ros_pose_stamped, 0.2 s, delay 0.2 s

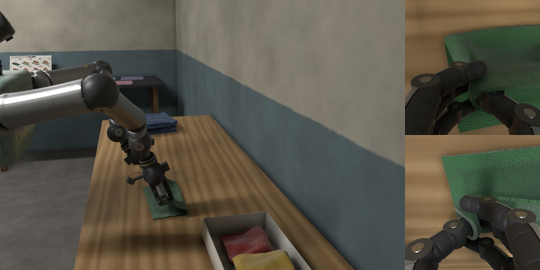R 580 -74 64, 33 4 -94, -8 100 1, 0, tips 0 -6 145, 23 -3 144, 0 12 149, -23 -6 143. L 560 150 65, 61 -10 -79, -16 -99 0, 0, tips 0 8 145, 23 5 143, 0 -9 149, -23 1 145. Base. Camera 482 -1301 674, 18 94 -29, 98 -19 0
right_pose: {position: {x: 0.5800, y: -0.0738, z: 0.0635}, orientation: {x: -0.036, y: 0.985, z: 0.012, w: 0.168}}
right_gripper: {position: 0.0001}
right_thumb: {thumb_x: 0.0000, thumb_y: -0.0057, thumb_z: 0.1451}
right_index: {index_x: 0.0230, index_y: -0.0029, index_z: 0.1436}
right_middle: {middle_x: 0.0000, middle_y: 0.0120, middle_z: 0.1490}
right_ring: {ring_x: -0.0230, ring_y: -0.0056, ring_z: 0.1430}
left_pose: {position: {x: 0.5595, y: 0.1503, z: 0.0654}, orientation: {x: 0.943, y: -0.077, z: 0.324, w: 0.024}}
left_gripper: {position: 0.0000}
left_thumb: {thumb_x: 0.0000, thumb_y: 0.0082, thumb_z: 0.1454}
left_index: {index_x: 0.0230, index_y: 0.0046, index_z: 0.1432}
left_middle: {middle_x: 0.0000, middle_y: -0.0091, middle_z: 0.1488}
left_ring: {ring_x: -0.0230, ring_y: 0.0011, ring_z: 0.1446}
base: {forward: 0.0000, left: 0.0000, turn_left: 0.000}

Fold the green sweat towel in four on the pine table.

right_pose: {position: {x: 0.5646, y: -0.0749, z: 0.0392}, orientation: {x: -0.037, y: 0.985, z: 0.012, w: 0.168}}
right_gripper: {position: 0.0000}
right_thumb: {thumb_x: 0.0000, thumb_y: 0.0091, thumb_z: 0.1364}
right_index: {index_x: 0.0230, index_y: -0.0032, index_z: 0.1434}
right_middle: {middle_x: 0.0000, middle_y: -0.0048, middle_z: 0.1424}
right_ring: {ring_x: -0.0230, ring_y: -0.0063, ring_z: 0.1430}
left_pose: {position: {x: 0.5401, y: 0.1494, z: 0.0418}, orientation: {x: 0.943, y: -0.078, z: 0.324, w: 0.024}}
left_thumb: {thumb_x: 0.0000, thumb_y: -0.0076, thumb_z: 0.1373}
left_index: {index_x: 0.0230, index_y: 0.0049, index_z: 0.1430}
left_middle: {middle_x: 0.0000, middle_y: 0.0057, middle_z: 0.1426}
left_ring: {ring_x: -0.0230, ring_y: 0.0047, ring_z: 0.1429}
base: {forward: 0.0001, left: -0.0002, turn_left: 0.000}
